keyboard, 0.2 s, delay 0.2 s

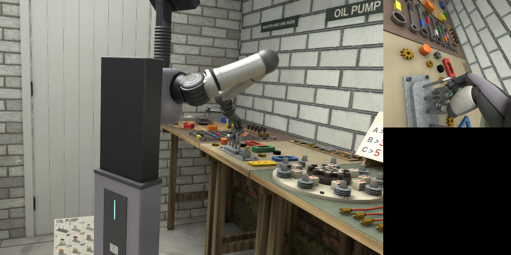R 214 268 1523, 13 99 -8, 62 -2 78, 23, tips 13 23 104, 18 59 105, 3 58 105, -11 54 103. Base. Camera 1203, 1 16 99, 100 -6 0

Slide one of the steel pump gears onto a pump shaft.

> f5 x15
